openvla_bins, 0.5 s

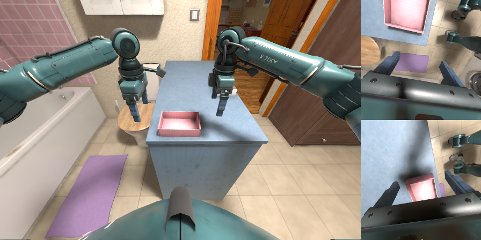R 141 -64 483, 0 75 66, -5 66 -75, 110. L -142 -40 456, -1 74 67, -5 67 -74, 96. Base. Head 0 42. Camera 1289, 0 -74 -67

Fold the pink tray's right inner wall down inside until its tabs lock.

done
